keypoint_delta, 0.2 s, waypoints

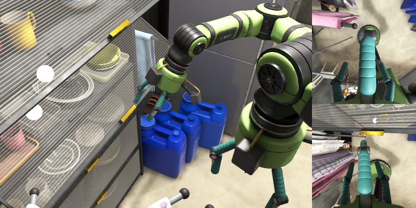R -24 610 592, -46 88 -15, -11 12 99, 69. L 153 440 265, 0 100 0, -27 0 96, 102. Camera 1741, 0 71 71, 100 0 0

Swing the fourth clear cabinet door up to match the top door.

R520495489502500498502500498 L499500500
